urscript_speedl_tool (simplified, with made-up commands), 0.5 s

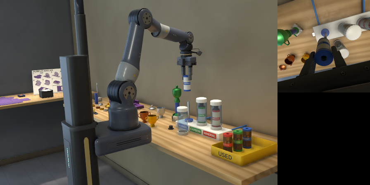R 265 208 1679, 0 100 1, 57 1 -82, 39. Base. Camera 503, -1 16 99, 100 5 0

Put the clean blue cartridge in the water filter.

speedl(in_tool([0.001, 0.014, 0.084, 0.01, -0.01, 0.08]), a=5)
rq_move(175)
set_base([0.000, 0.000, 0.000])
